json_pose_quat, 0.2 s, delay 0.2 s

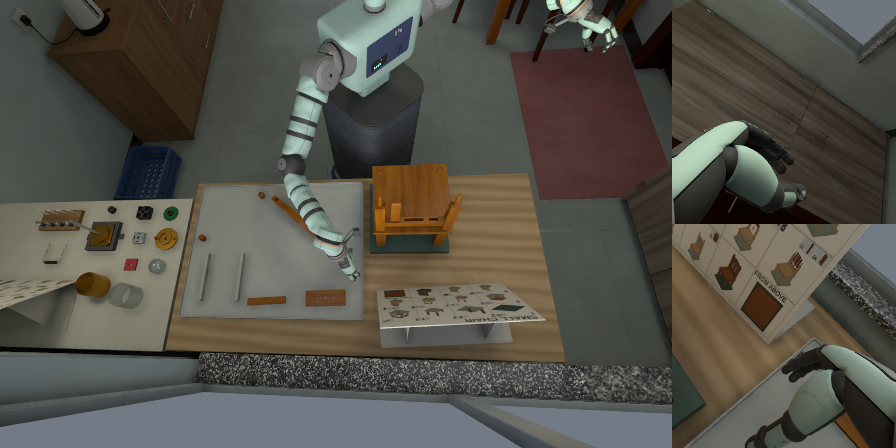R 493 -500 876, -20 36 -91, 85 -40 -35, 74, tips 12 -4 105, 18 83 105, 3 82 105. L 526 446 1161, 38 24 -89, -89 -16 -42, 23, tips 12 -22 105, 18 -57 105, 3 -57 105. Base. Camera 786 -634 2007, -36 14 -92, 61 78 -12
{"right": {"position": [0.493, -0.500, 0.876], "rotation": [0.211, -0.835, -0.507, -0.006], "gripper": 0.074, "thumb": [0.012, -0.004, 0.105], "index": [0.018, 0.083, 0.105], "middle": [0.003, 0.082, 0.105]}, "left": {"position": [0.526, 0.446, 1.161], "rotation": [0.216, -0.758, 0.611, -0.075], "gripper": 0.023, "thumb": [0.012, -0.022, 0.105], "index": [0.018, -0.057, 0.105], "middle": [0.003, -0.057, 0.105]}, "base": [0.000, 0.000, 0.000]}

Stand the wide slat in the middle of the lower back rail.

{"right": {"position": [0.492, -0.510, 0.874], "rotation": [0.202, -0.839, -0.505, -0.007], "gripper": 0.073, "index": [0.018, 0.082, 0.106]}, "left": {"position": [0.523, 0.441, 1.164], "rotation": [0.219, -0.757, 0.611, -0.075], "index": [0.018, -0.058, 0.105]}}
